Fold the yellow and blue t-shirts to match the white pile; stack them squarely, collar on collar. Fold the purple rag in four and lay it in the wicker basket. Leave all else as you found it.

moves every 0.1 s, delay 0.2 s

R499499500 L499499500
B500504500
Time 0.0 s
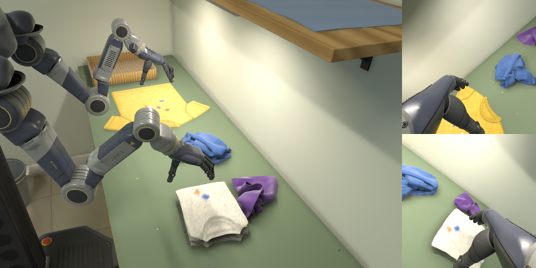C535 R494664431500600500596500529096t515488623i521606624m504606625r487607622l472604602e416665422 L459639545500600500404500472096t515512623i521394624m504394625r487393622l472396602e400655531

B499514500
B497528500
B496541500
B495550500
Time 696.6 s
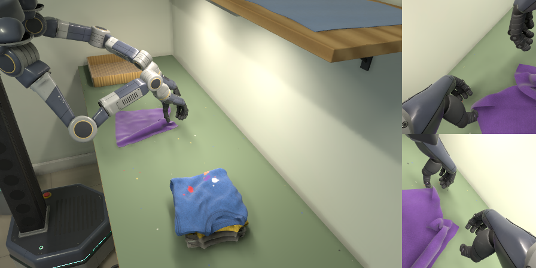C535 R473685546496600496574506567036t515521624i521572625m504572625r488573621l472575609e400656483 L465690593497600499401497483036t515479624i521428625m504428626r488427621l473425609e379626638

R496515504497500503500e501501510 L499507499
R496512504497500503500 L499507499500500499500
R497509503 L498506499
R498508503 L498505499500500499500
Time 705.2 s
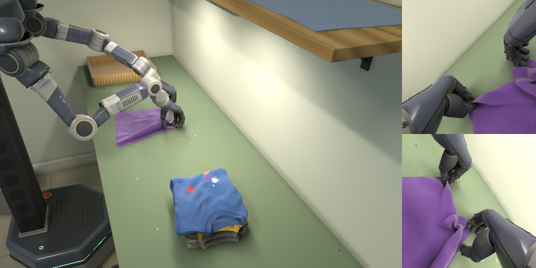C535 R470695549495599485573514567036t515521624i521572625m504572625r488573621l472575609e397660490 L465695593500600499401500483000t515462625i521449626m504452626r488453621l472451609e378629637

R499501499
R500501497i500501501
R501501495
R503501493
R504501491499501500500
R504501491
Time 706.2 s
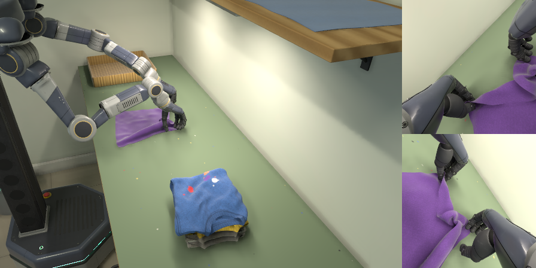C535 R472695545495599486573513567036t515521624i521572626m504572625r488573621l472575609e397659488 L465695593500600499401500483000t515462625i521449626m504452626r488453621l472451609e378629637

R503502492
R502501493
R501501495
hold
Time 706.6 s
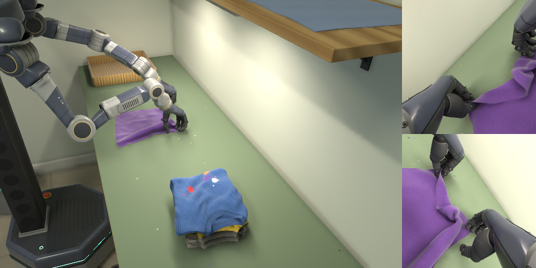C535 R474695542495599486574513566036t515521624i521572626m504572625r488573621l472575609e397659487 L465695593500600499401500483000t515462625i521449626m504452626r488453621l472451609e378629637

Ri500501499
hold
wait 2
R500500497i500501501
R502500495500501500500
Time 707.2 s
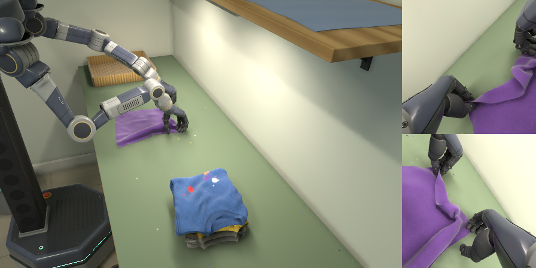C535 R474695541495599486574514566036t515521624i521573624m504572625r488573621l472575609e397659487 L465695593500600499401500483000t515462625i521449626m504452626r488453621l472451609e378629637

R503501493
R504501492
R505501491499501500500
R505501490i500500501
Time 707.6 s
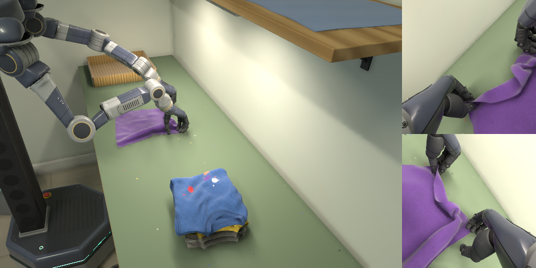C535 R475695539495599486574513566036t515521624i521573625m504572625r488573621l472575609e397659486 L465695593500600499401500483000t515462625i521449626m504452626r488453621l472451609e378629637

R505501490500501500500
R505501490
R504501490
R504501490499502500500i499501500
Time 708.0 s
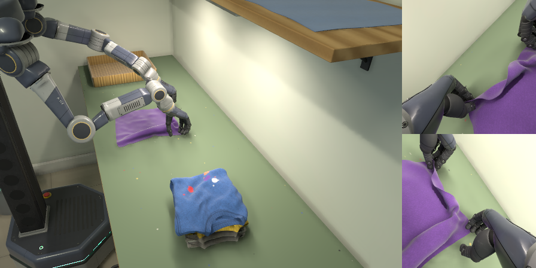C535 R477695536495599486575513565036t515521624i521572626m504572625r488573621l472575609e398659485 L465695593500600499401500483000t515462625i521449626m504452626r488453621l472451609e378629637

R505502490
R505502491
R503501492
R502501493500501501500
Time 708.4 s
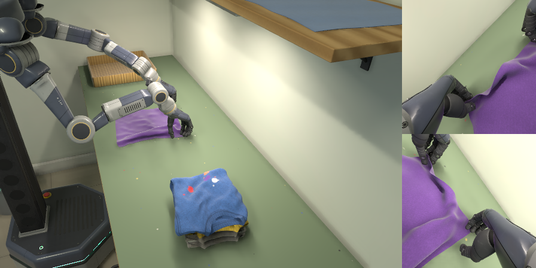C535 R479695532495599486576513564036t515521624i521571626m504572625r488573621l472575609e398658485 L465695593500600499401500483000t515462625i521449626m504452626r488453621l472451609e378629637

hold
Ri500502500
hold
hold
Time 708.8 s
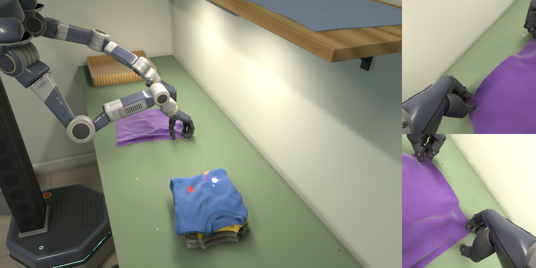C535 R480695530494599486576513564036t515521624i521572625m504572625r488573621l472575609e398658484 L465695593500600499401500483000t515462625i521449626m504452626r488453621l472451609e378629637

R500497499501501500500t500503500i500498500r500494500l500494500
R500493500503503499500t500507499i500496499m500498500
R500492505505506498500t501511498i500493499m500497499l500495500
R499495510506508498500t500498500i500501500m500499500r500503500l500503500
R499497512506509498500m500501500
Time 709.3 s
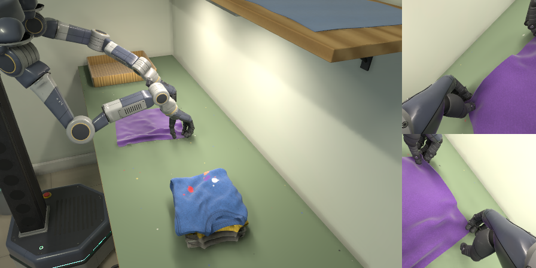C535 R481693531495599491579510560027t515527623i521568625m504570625r488567621l472569609e397659484 L465695592500600500401499483000t515462625i521449626m504452626r488453621l472451609e378629637

R499500511505509498500r500504500l500504500e492507512
R499503506502505498500e493506512
R499506503
R499506500
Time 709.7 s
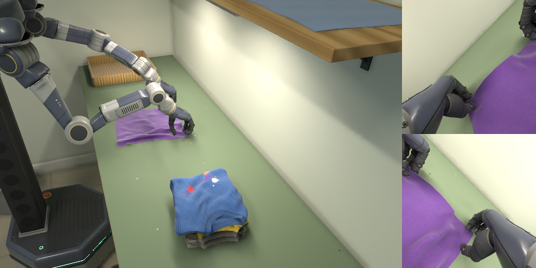C535 R481693535497600498586504551034t515522624i521571625m504571625r488572622l472573609e394661488 L465695592500600499401500483000t515462625i521449626m504452626r488453621l472451609e378629637

R499505500
R499503500
hold
hold
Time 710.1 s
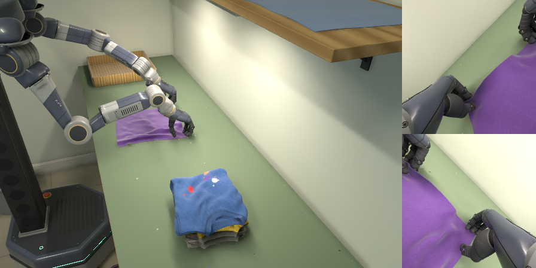C535 R481696536497600498586503551034t515522624i521571625m504571625r488572622l472574609e393662488 L465695592500600500401500483000t515462625i521449626m504452626r488453621l472451609e378629637

hold
Rt500504500i500496500m500496500r500495500l500495500
hold
Rt500504500i500496500m500496500r500495500l500495500
Rt500504500i500495500m500496500r500495500l500495500
Rm500496500r500495500l500494500
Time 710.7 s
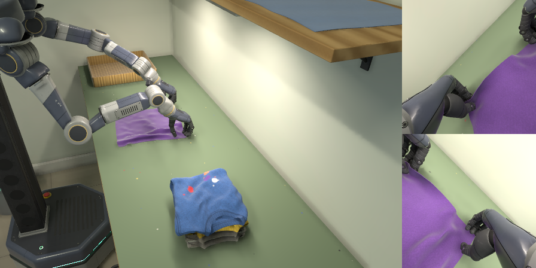C535 R481696536497600498586503551027t515526624i521569625m504568625r488567622l472569609e393662488 L465695593500600499401500483000t515462625i521449626m504452626r488453621l472451609e378629637

Rt500503500i500495500m500496500r500495500l500494500
Rt500503500i500495500m500496500r500495500l501494500
Rt500503500i500494500m500496500r500495500l501494500
Rt500503500i500494499m500496500r500495500l500494500
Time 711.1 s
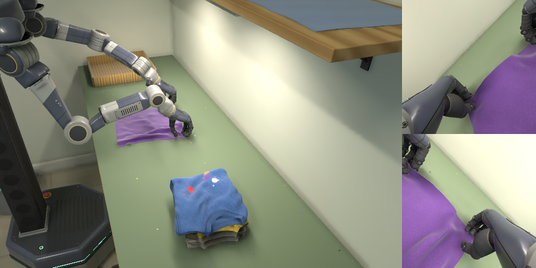C535 R481696536497600498586503551020t515529624i521565626m504563625r488561622l472562609e393662488 L465695593500600499401500483000t515462625i521449626m504452626r488453621l472451609e378629637

Rt500504500i500493499m500496500r500495500l500494500
Rt500504500i500494499m500496500r500495500l500494500
Rt500504500i500496500m500496500r500495500l500494500
Rt500504500i500496500m500495500r500495500l500495500
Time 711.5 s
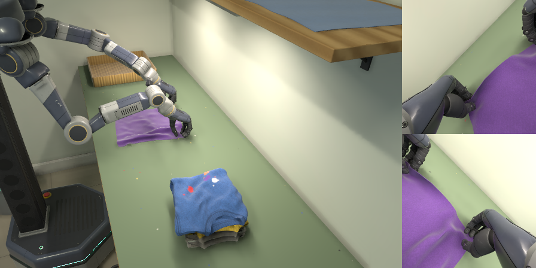C535 R481696536497600498586504551009t515533624i521558625m504558625r487555622l472554610e393662488 L465695593500600499401500483000t515462625i521449626m504452626r488453621l472451609e378629637

Rt499504500i500496500m500495500r500495500
Rt499504500i500495500m500495500r500495500
Rt500505500i500494500m500495500
Rt500505500i500494499m500495500
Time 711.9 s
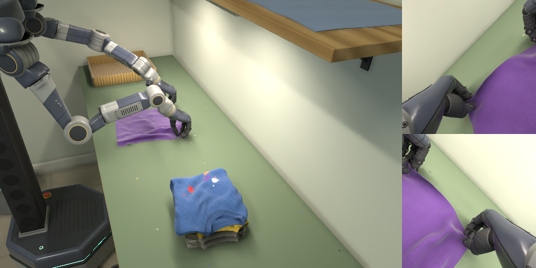C535 R481696536497600498586503551001t515538624i521555626m504552625r487549622l472549610e393662488 L465695593500600499401500483000t515462625i521449626m504452626r488453621l472451609e378629637

Rt500506500i500493498m500496500
Ri500496499
Rt500508498i499494498m501498499
R499501499t501512496i499491497m501496498
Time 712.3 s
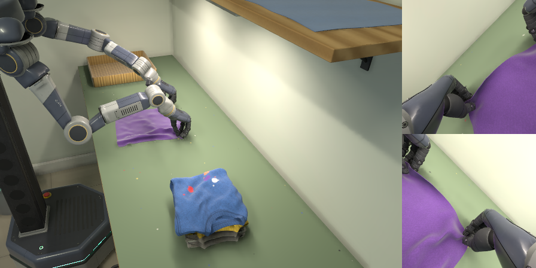C535 R481695536497600498586503551000t515538626i522553626m503549626r487547622l472549610e393662488 L465695593500600499401500483000t515462625i521449626m504452626r488453621l472451609e378629637

Rt501515494i499489496m501495497
hold
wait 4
R499498499501500499500t501521492i498488495m500494497 L499497500501500499500t502481493i499511496m501506497
R498495499t501522492i498487495 L498494500t502480492i499512495
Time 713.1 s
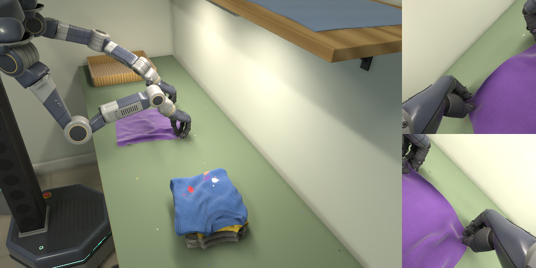C535 R481696536497600498586504551000t516538625i522552626m504548626r487547622l472549610e393662488 L465695593500600499401500483000t515462625i521449626m504452626r488453621l472451609e378629637

R498491499501500498500 L498492500500500498500
R498488499501500497500 L498489501500500497500t502480492
R498488499501500498500 L497488501
R498488500502500498500t501523492 L497489501500500498500
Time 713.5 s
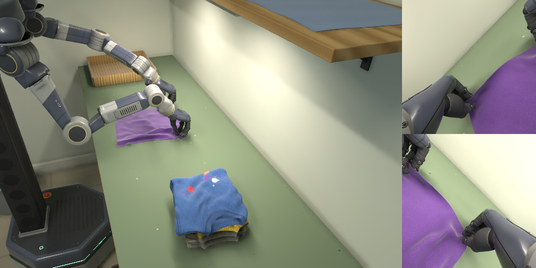C535 R481693535499600499586501551000t516538625i523552626m504548626r487547622l472549610e392662488 L465693593502600500401502483000t516461625i522450626m504452626r488453621l472451609e377629639

R499488500502500497500 L498489501500500498500e500494504
R498489499501500497500m501494497 L498489501501500498500
R498490499501500498500i497486494 L498491500501500498500
R498493500501500499500 L498494500
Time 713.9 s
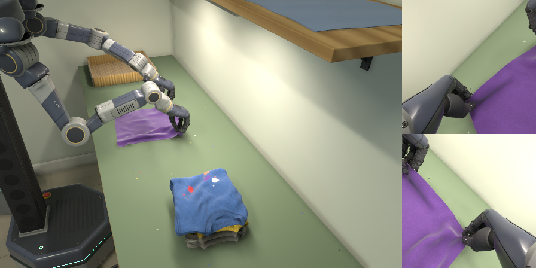C535 R480688535503600502586497551000t516538626i523552626m503548626r487547622l472549610e391663488 L464688593505600501402505483000t516461625i522450626m504452626r488453621l472451609e376626641

R499496500 L499496500
hold
hold
hold
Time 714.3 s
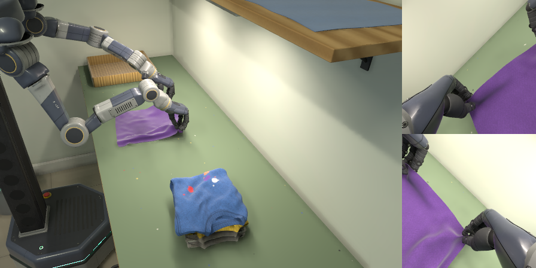C535 R480686535505600503586495551000t516539626i524553626m504549626r487547622l472549610e391663488 L464686593506600501402506483000t516461625i522450626m504452626r488453621l472451609e376626641

L499499500500500499500
hold
L498500500
hold
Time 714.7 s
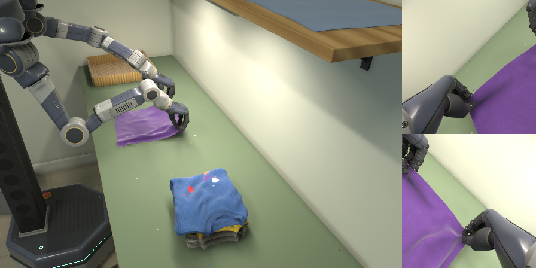C535 R480686535504600503586495551000t516539626i524553626m504549626r487547622l472549610e391663487 L464685593507600501402507483000t516461625i522450626m504452626r488453621l472451609e376626641

hold
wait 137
Re500501504
Re498502510
Re497503514
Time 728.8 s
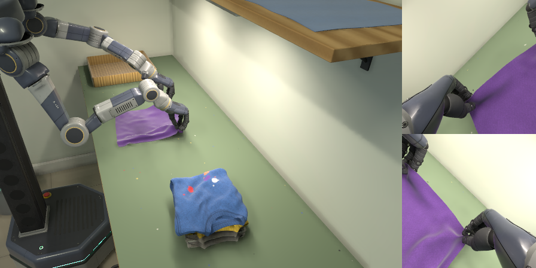C535 R480686535505600503586495551000t516539626i524553626m504549626r487547622l472549610e391663488 L464686593507600501402507483000t515461625i522450626m504452626r488453621l472451609e376626641

Re497502514
Re497502513
R498496499500500499500 L498496500
R495492499501500498500 L496491499500500498500
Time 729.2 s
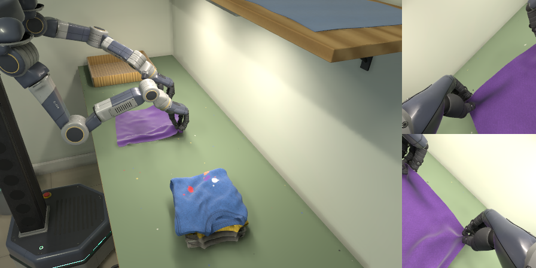C535 R480686535505600503586495551000t516539626i524553626m504549626r487547622l472549610e389664494 L464686593507600501402507483000t515461625i522450626m504452626r488453621l472451609e376626641

R492486498502500496500 L493485499501500496500
R490482497503499495500 L490482498501500495500
R488482497503499495500 L487482498501500495500e494496509
R487484497503499495500 L486484498501500495500
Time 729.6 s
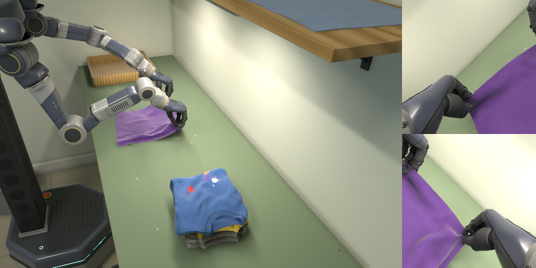C535 R478681534510599505585489552000t516539626i524553626m504549626r487547622l472549610e386666494 L462680593512599502402512483000t515461625i522450626m504452626r488453621l472451609e374626644

R485488496503499496500 L486486498501500496500
R484490495503499496500 L484489496500500496500
R482492495503499496500 L482492496500500496500
R480493495502499497500 L480492495501500496500
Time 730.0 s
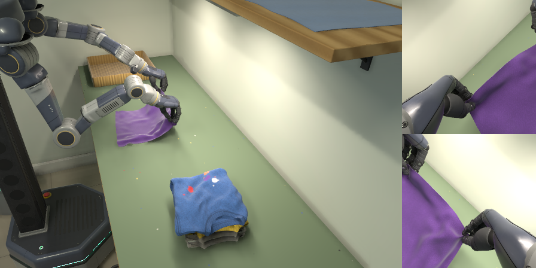C535 R472675533517598510583480552000t516539626i524553626m504549626r487547622l472549610e379669493 L456674592519598503403519483000t515461625i522450626m504452626r488453621l472451609e370626648

R479493494502499497500 L478493494501500496500e491502506
R479494493502499496500i496487495 L478494495501500496500
R478496494502499496500 L478495495501500496500
R478497494503499497500 L478497495501500495500
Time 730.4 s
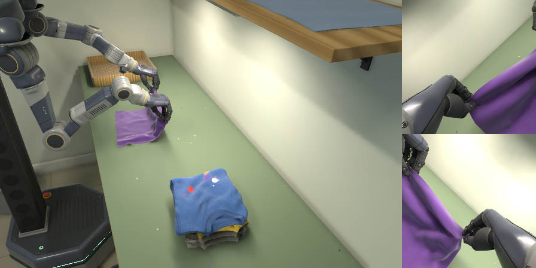C535 R463672531522596514581474552000t513541625i523551626m504548626r487547622l472549610e369671493 L447671590525597504405526484000t515461625i522450626m504452626r488453621l472451609e366628650

R479499494503499497500 L478499495501500496500
R480501494502499497500 L479501495501500496500e492506502
R480504494502499496500 L480504495501500496500e492506502
R480506494502499496500 L480506495501500496500e490508501
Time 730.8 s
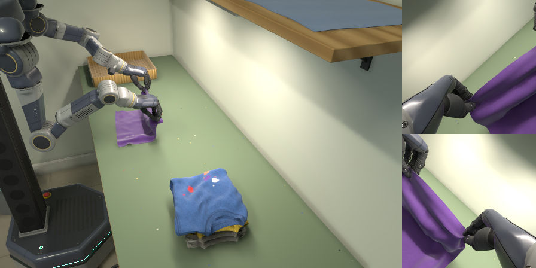C535 R454671528527595518579468552000t512541625i521552626m504547625r487547622l472549610e356673494 L438670588532595505407533484000t515461625i522450626m504452626r488453621l472451609e361631652

R480508494502499497500 L479507495501500496500e489510500
R480509494502499497500 L479509495501500496500e490510500
R481510494503500497500 L480511495501500497500
R482511494503500497500 L482511496501500497500
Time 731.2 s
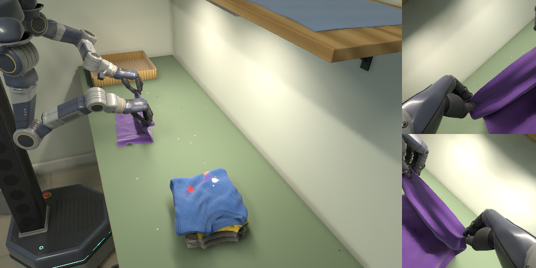C535 R445675526532592521576461552000t512541625i521552626m504547625r487547622l472549610e342671497 L429674586538592507409539484000t515461625i522450626m504452626r488453621l472451609e356636652

R483512495502499497500 L483511495500500496500
R484512496501500497500 L483512496500500497500
R484513496501500498500 L484514497501500498500
R485514496502500498500 L485515496501500498500
